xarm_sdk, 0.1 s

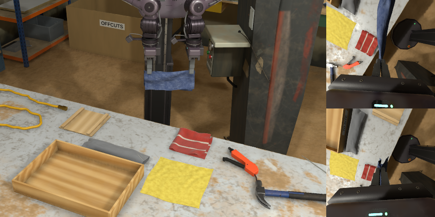R 457 -90 328, 0 0 -100, -100 1 0, 3. L 458 95 327, 0 0 -100, -100 1 0, 3. Base. Camera 2037 -193 1114, -85 9 -53, 9 100 3
right.set_servo_cartesian([456.6, -90.0, 327.6, 179.9, -0.2, -90.3])
right.set_gripper_position(25)
left.set_servo_cartesian([457.7, 94.6, 327.1, 180.0, 0.0, -90.5])
left.set_gripper_position(22)
base.move(0.0, 0.0, 0.0)

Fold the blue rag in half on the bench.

right.set_servo_cartesian([456.5, -90.6, 327.6, 179.9, -0.1, -90.4])
right.set_gripper_position(34)
left.set_servo_cartesian([457.7, 94.1, 327.2, 180.0, 0.1, -90.5])
left.set_gripper_position(33)
base.move(41.7, 17.7, -6.6)
